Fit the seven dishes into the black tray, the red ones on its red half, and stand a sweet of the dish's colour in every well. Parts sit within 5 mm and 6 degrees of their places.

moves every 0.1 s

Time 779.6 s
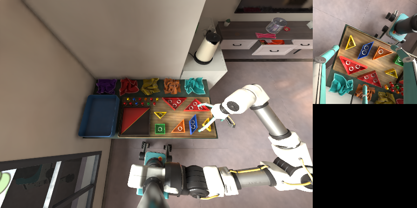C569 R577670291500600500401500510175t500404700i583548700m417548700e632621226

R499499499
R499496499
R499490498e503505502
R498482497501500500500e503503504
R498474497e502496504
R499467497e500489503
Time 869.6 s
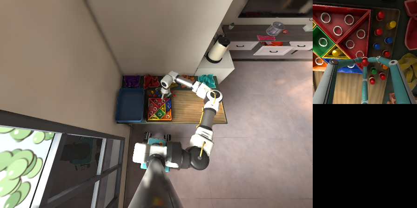C569 R515753367500600500539500592020t500484699i514509699m485508699e588660321

R496500483500484500500
Rt500507498i489494496m511495496
hold
R499499498499499500500
hold
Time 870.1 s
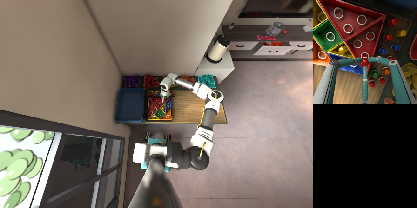C569 R514754363500600500525500597020t500484699i514508699m486509699e589660320

hold
R499499499500500500500
hold
R499501499
R498505499501500499500
R498511499
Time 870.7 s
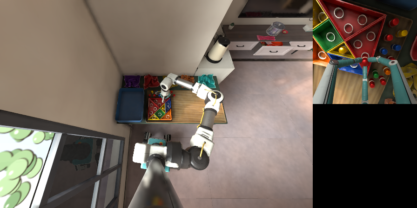C569 R514755363500600499525501597020t500484699i514508699m486509699e589660320

R498515500
R499517500
R499516499
R499514498
R499511499
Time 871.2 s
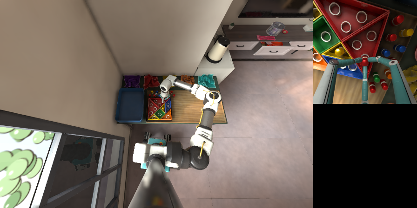C569 R514761363500600500525500597020t500484699i514508699m486509699e588663321

R499508499
Rt500505499i492495497m508496498
R499502499t500502500i497498499m503499499
Rt500499500i501500500m499500500
Ri501501500m499501500
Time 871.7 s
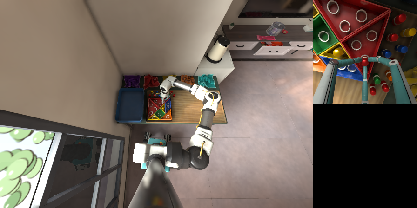C569 R514763363500600500525500597023t500483699i515509700m484509699e588664321

Rt500498500i502501500m498501500
Rt500498500i502501500m498501500
Rt500497500i502501500m498501500
Rt500498500i502501500
hold
Rt500499500m499500500
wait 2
R499489499
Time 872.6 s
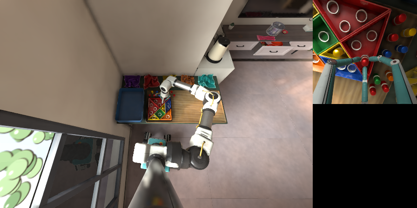C569 R514763363500600500525500597030t500479699i519511700m481511699e588664321

R500480500
R501475503
R502477507t500498500i502501500m499501500
R505483516
R509490526m499501500
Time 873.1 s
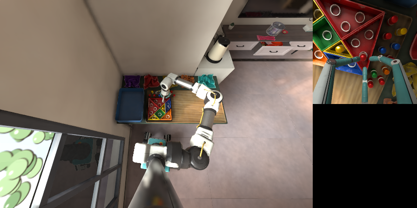C569 R515755366500600500525500597033t500477699i520512700m480511700e589661321

R514496540
R518502551
R519508554
R518512550500500500500
R514513539
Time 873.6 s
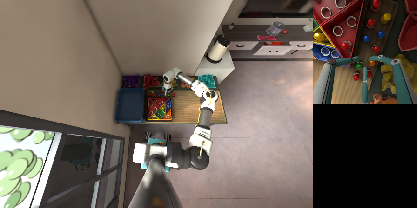C569 R522758385500600499525501597034t500477699i520512700m480512700e583663323

R510511528
R506508516
hold
hold
hold
hold
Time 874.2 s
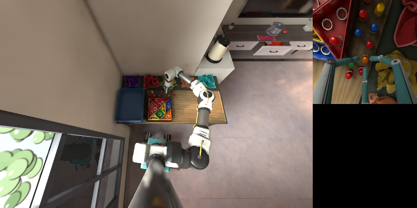C569 R524761390500600499525501597034t500477699i520512700m480512700e579666324

hold
R498501499
R498505500501500500500
R497511500
R498516499t500502500i497498500m502498500
R499515499t500508500i492496500m507496500
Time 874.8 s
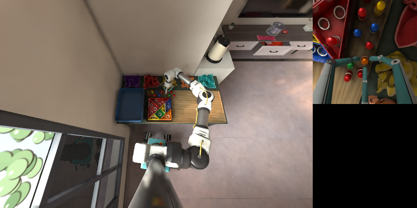C569 R524764391500600500525500597031t500478699i519511700m481511700e579667324

R500511499t500501500i498499500m502499500
R499505499t500505499i493496498m507496498
Rt500508497i489494496m511494496
hold
Rt500508498
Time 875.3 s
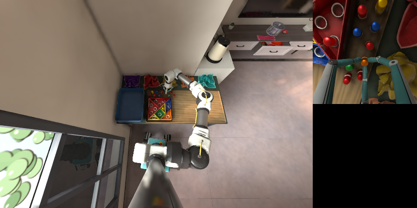C569 R524766391500600500525500597021t500483698i514509699m486508699e578669324

hold
Ri491494497
R499495499m510494497
R499490499
R499481500e502488501
R500473499
R500469496
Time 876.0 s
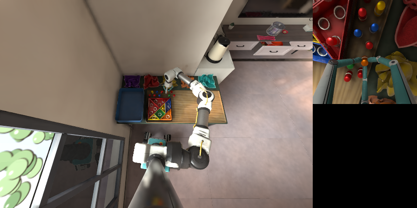C569 R524762391500600500525500597020t500483699i514508699m486508699e579666324

R500469490
R499474479
R499481468
R500488452
R500494438499500500500
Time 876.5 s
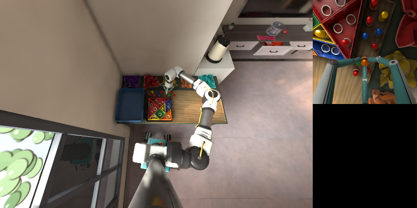C569 R524753382500600501525499597020t500483699i514508699m486508699e586660322

R500496425
R500498417
R500498412
R499498411e534494477
R499499412
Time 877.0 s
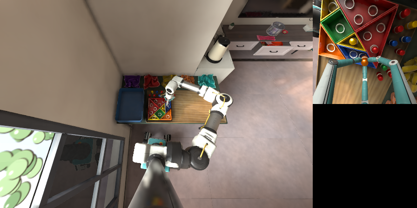C569 R524753352500600501525499597020t500483699i514508699m486508699e601658313

R499499415
R500500424
R500501435
R500501450
R499501465
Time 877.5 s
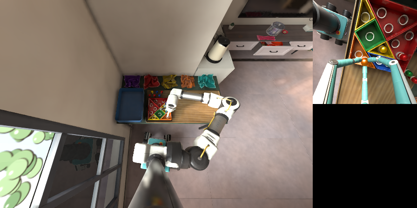C569 R525753324500600500525500597020t500483699i514508699m486508699e609657308

R499500479499500500500
hold
R499499496499500500500t500507498i490495496m510495496
R499499498
hold
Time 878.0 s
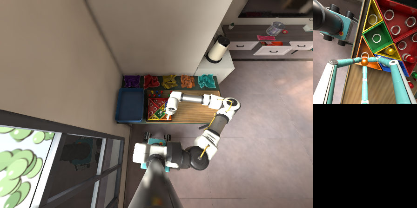C569 R525753319500600499525501597020t500483699i514508699m486508699e609658307

hold
R499502500
R498506500
R498511500
R498516499501500500500
R499517499
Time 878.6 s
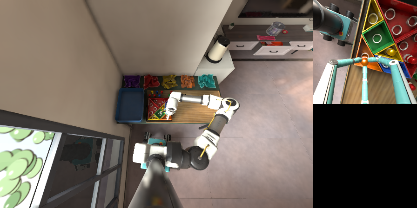C569 R524756319500600499525501597020t500483699i514508699m486508699e609660307

R499517499
R499514499
R499512499
hold
R499504499t500505499i493496498m508496498
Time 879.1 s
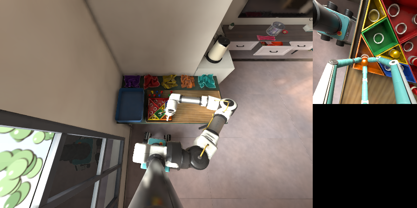C569 R525762319500600500525500597020t500483699i514508699m486508699e608663307

Rt500502499i497499499m503499499
Rt500499500i501500500m499500500
Rt500499500i501501500m499501500
Rt500498500i502501500m498501500
hold
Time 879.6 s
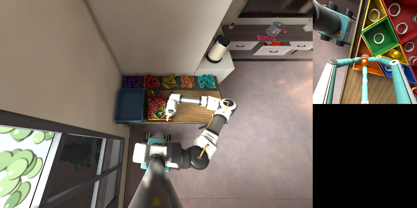C569 R525763319500600500525500597025t500481699i516510699m484510699e608663307

hold
Rt500499500i502501500m498501500
hold
Rt500498500
Rt500499500
Rt500499501
hold
Ri501500500m499500500
hold
R499498500
R499489500
R499479500e502485499
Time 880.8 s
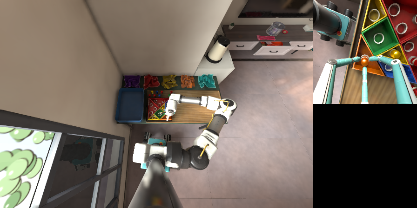C569 R525762319500600500525500597031t500478700i519511699m481511699e608663307

R500474502e503483498
R502475507t500498500i501501500m499501500
R505482516
R509488526500499500500
R513494539
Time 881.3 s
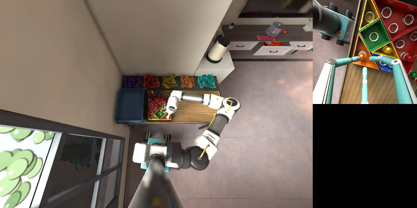C569 R526755322500600500525500597034t500476700i520512699m480512699e610658307

R516497551500498499500
R520498561
R522499568500498500500
R524499572
R525500573500498500500e491501508
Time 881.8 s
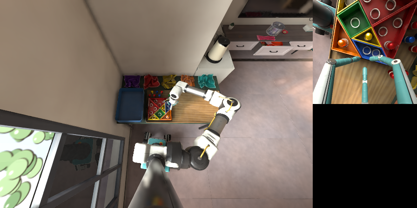C569 R533754346500600499523501597034t500476700i520512699m480512699e609658307

R524502572e486502512
R523504569501498500500
R520509562
R517513552
R513515539501499500500
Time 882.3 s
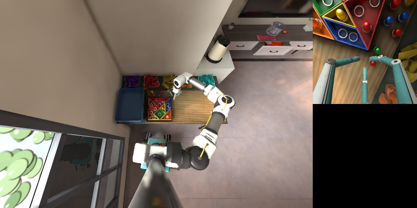C569 R542756372500600499521501598034t500476700i520512699m480512699e602659312

R509513527
R505508516
R502504507
hold
hold
